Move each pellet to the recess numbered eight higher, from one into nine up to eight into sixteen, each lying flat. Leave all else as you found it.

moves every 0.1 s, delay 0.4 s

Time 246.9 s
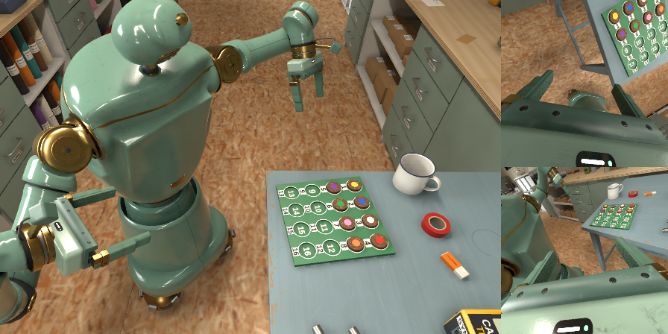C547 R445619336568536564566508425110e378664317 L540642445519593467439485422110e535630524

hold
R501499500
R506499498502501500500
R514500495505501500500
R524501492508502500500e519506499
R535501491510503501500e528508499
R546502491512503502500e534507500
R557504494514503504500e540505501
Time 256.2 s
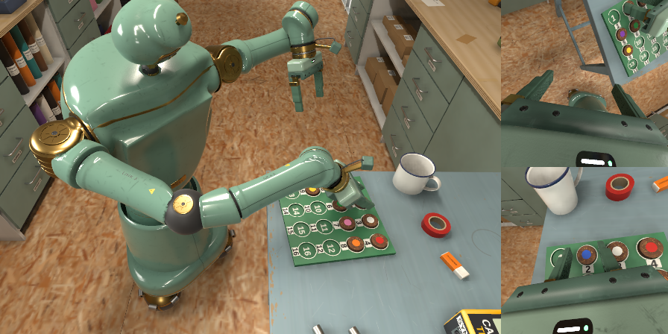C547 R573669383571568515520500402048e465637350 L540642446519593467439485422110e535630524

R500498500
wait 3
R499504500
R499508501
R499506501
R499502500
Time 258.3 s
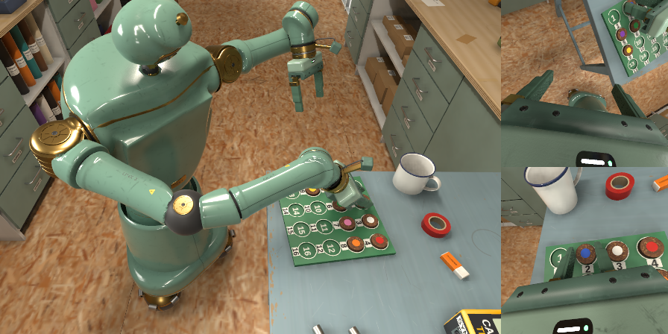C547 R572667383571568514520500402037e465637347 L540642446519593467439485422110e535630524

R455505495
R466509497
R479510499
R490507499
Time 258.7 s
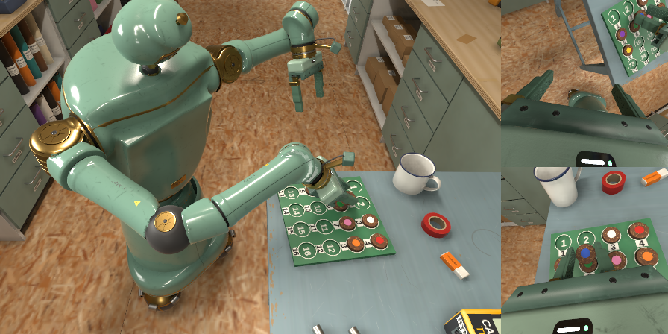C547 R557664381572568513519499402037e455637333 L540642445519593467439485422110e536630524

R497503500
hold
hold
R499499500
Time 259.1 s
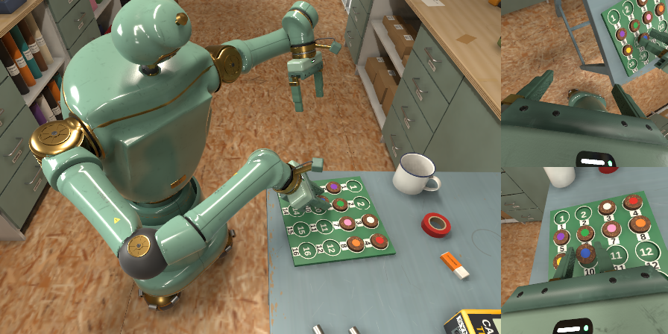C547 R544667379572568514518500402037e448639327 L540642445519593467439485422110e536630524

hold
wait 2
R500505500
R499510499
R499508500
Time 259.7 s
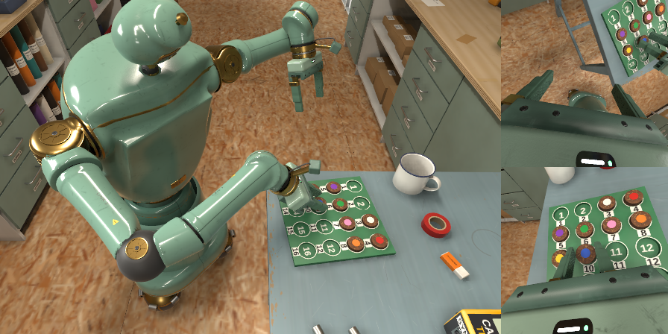C547 R544668379572569514518500402037e448639327 L540642445519593467439485422110e535630524

R500502500500500500511
hold
hold
hold
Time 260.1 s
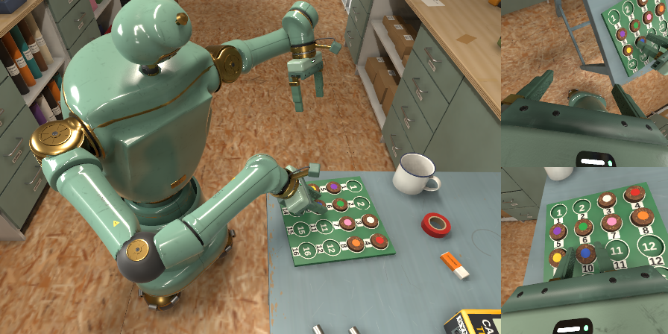C547 R544671379572569514518500402037e448641327 L540642445519593468439485422110e535630524

hold
R499493500
R501487500
R509487497500501499500
R520490493
R534493488499502500500
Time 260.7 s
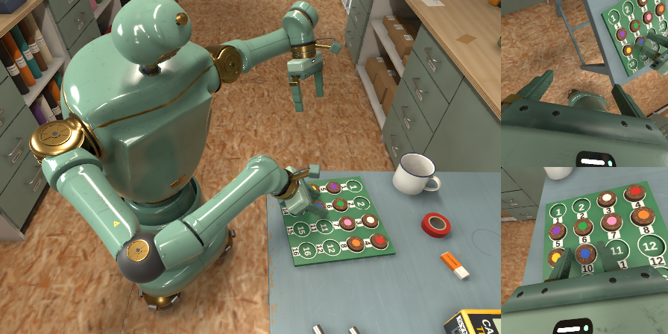C547 R544671379571569514518500402048e448641327 L540642445519593467439485422110e535630524

R545496484499503500500
R548500483500503500500
R546503483500503499500
R534506487
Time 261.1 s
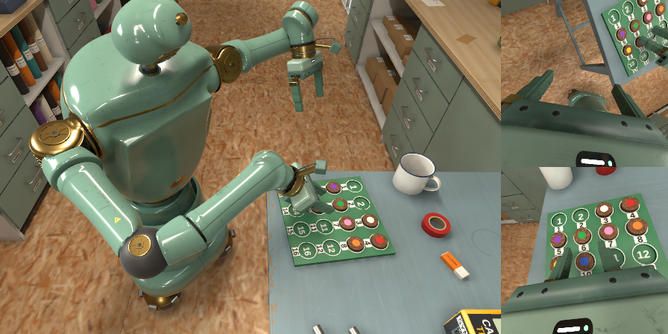C547 R551666377572568513517500402048e453637331 L540642445519593468439485422110e535630524

R521507492499502499500
R509505496
hold
hold
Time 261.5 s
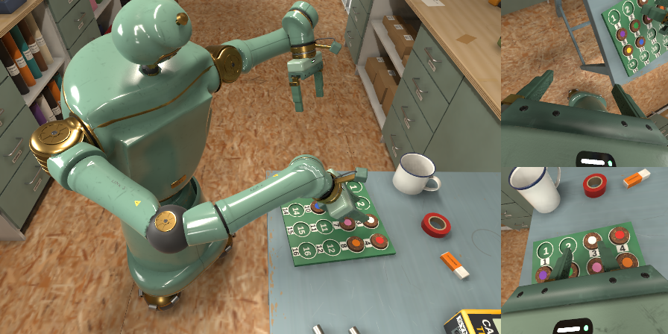C547 R572667369572569510513500401048e463636344 L540642446519593468439485422110e535630524

hold
hold
hold
hold
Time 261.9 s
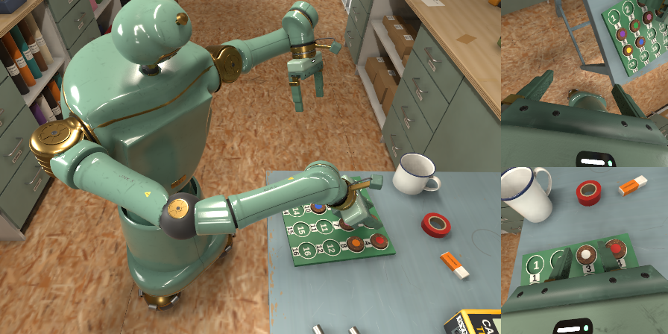C547 R574668368573568508512499401048e464637346 L540642445519593468439485422110e535630524

R500505501
R500509501
R500507501
hold
R499500500
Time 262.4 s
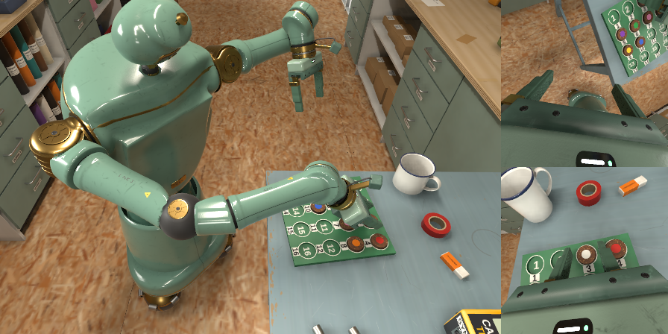C547 R574669368573568508512499401048e464637347 L540642446519593467439485422110e535630524

R499500500500500500485
hold
hold
hold
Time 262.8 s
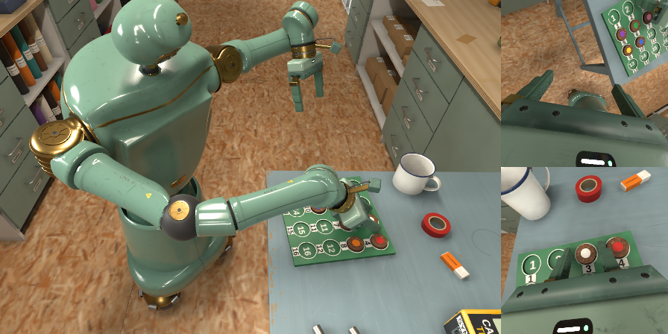C547 R575671368573568508512499401048e464638347 L540642446519593467439485422110e535630524

R500498500
R500493500
R498487500
R490485499
R481487498
R467491496500501500500
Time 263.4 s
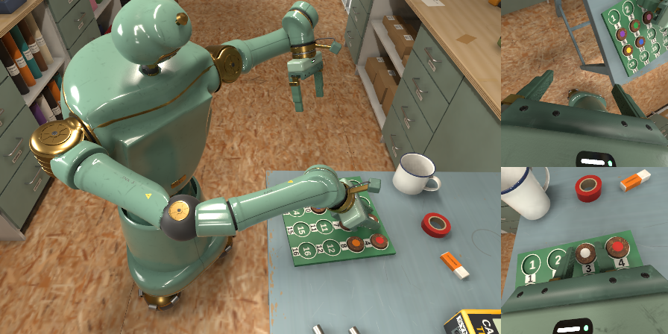C547 R575671368573568508512499401037e464638347 L540642445519593467439485422110e535630524

R456494495
R453499495501501500500
R455505495501501501500
R466509496
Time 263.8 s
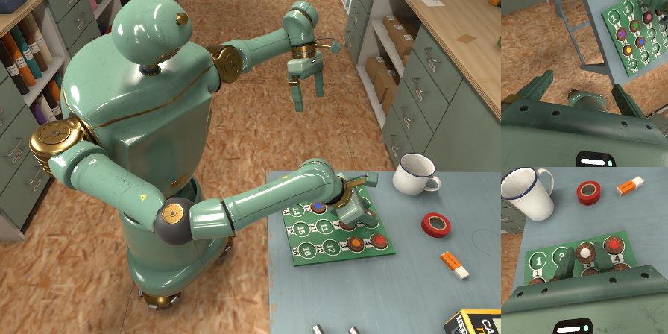C547 R566665367573568507511499401037e458636337 L541642445519593467439485422110e536630524

R479510498
R490507499
R496502500
hold
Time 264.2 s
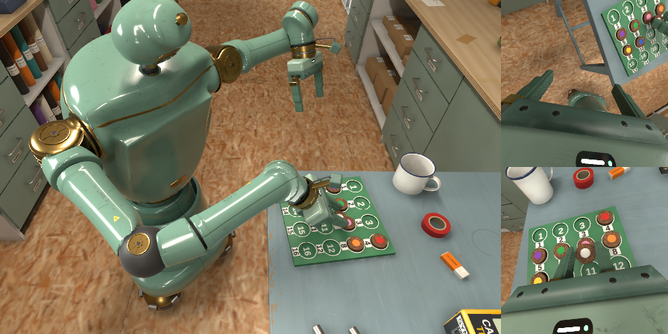C547 R548666365573568507510500400037e446638324 L540642445519593467439485422110e536630524

hold
hold
hold
hold
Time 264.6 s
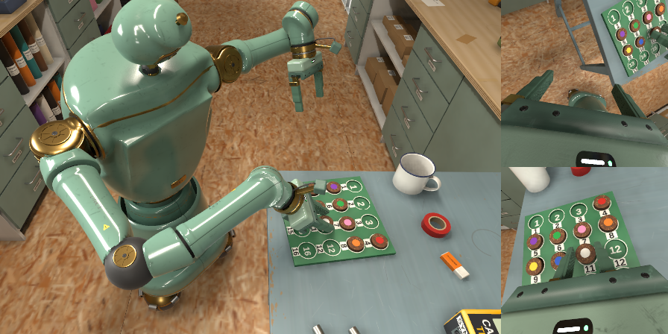C547 R546668365573568507510500400037e444639323 L540642445519593467439485422110e535630524

R500505500
R501510500
R500508500
R500503499500501500511
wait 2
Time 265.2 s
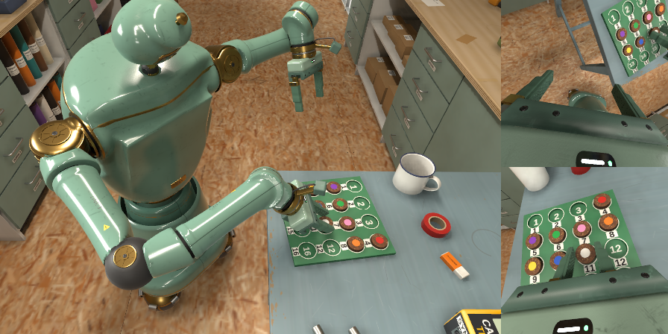C547 R546671365573568507510500400037e444640323 L540642445519593468439485422110e535630524

hold
R499498501
R499493501
R501487499
R509487496
R520490493500501500500
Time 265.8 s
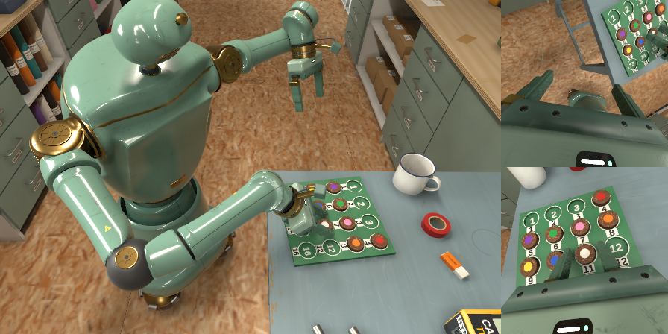C547 R546671364573568506509500400048e444641323 L540642445519593467439485422110e535630524

R534492488
R545494484500502499500
R549499483500503499500
R547503484500503499500
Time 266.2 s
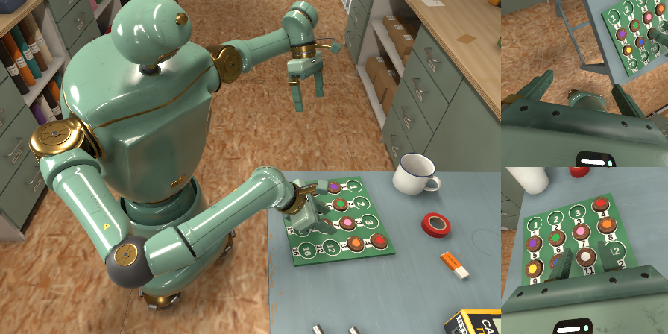C547 R549667363573568506509500400048e447638325 L540642445519593467439485422110e535630524

R535505487
R521507492499501499500
R509504496499501499500
hold
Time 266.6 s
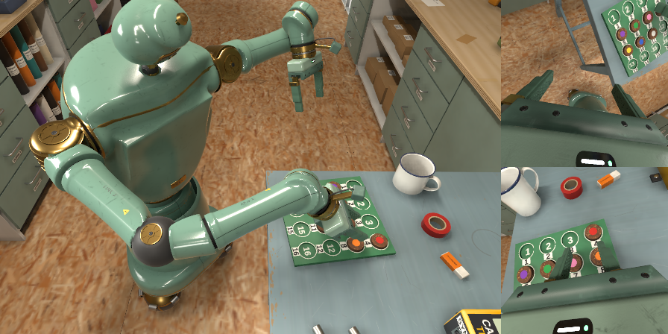C547 R568666357573568505506501400048e460636339 L540642445519593468439485422110e535630524

hold
R500500500
hold
hold
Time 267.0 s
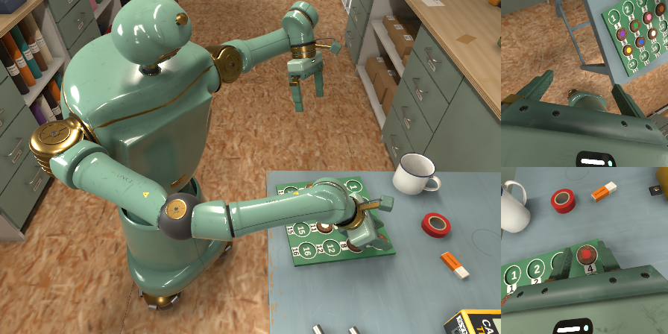C547 R576668354573568503504500400048e464635346 L540642445519593468439485422110e535630524

hold
R499505500
R499509501
R499507500
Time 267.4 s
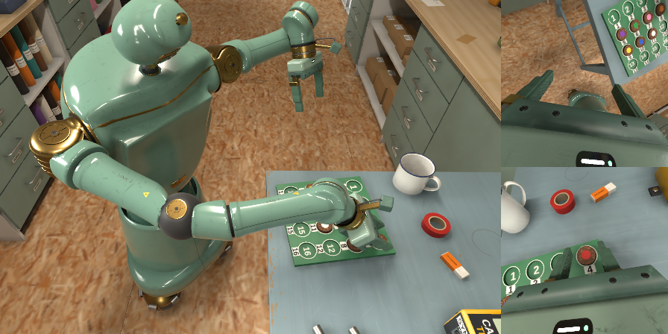C547 R577668354573568503504500400048e464636346 L540642446519593467439485422110e535630524

R499503500
hold
hold
R500499500500500500485
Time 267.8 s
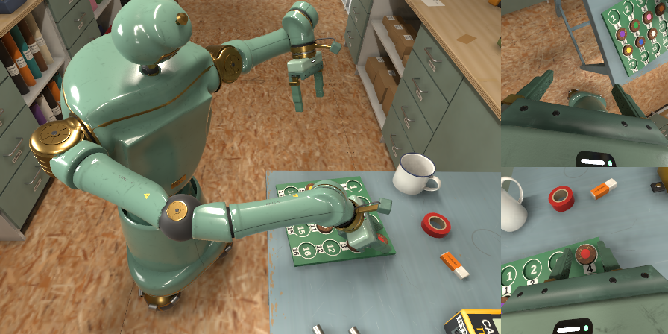C547 R576671354573568503504500400048e464637346 L540642445519593467439485422110e535630524

hold
hold
hold
R499498501
